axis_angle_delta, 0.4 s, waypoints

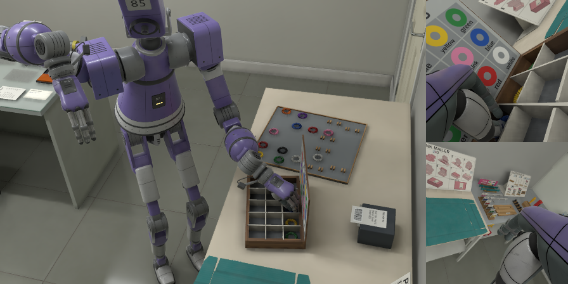R 431 -321 572, 0 0 -100, 100 0 0, 96, tips 15 -12 123, 21 106 124, 4 106 125, -13 107 122. L 542 282 37, 30 36 -88, -88 -25 -40, 0, tips 15 -36 124, 16 -58 125, 6 -43 70, -10 -41 62. Base. Camera 1574 -434 1397, -71 30 -64, 43 90 -6

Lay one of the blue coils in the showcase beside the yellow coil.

left position: 0.0 0.0 0.1; gripper: 0.3; thumb: 0.0 0.2 0.1; index: -0.1 -0.2 0.1; middle: 0.0 0.0 0.4; ring: 0.0 0.1 0.4
